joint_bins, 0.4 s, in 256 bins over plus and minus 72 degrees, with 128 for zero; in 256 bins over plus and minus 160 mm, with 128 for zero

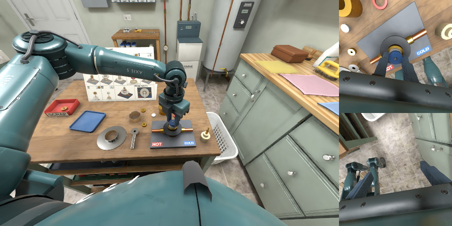R joints 27 103 -7 114 -70 104 -158, 311 -439 256, 0 0 -100, 0 -100 0, 110. L joints 102 23 -105 103 -81 78 44, 420 52 99, -1 0 -100, -54 -84 0, 31. Torso joints 340. Base. Head 10 46. Camera 109 14 469, 69 12 -72, 17 -99 0

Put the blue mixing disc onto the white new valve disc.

128 128 128 128 128 128 128 255 127 128 127 128 127 127 128 1 128 128 128 128 128 128
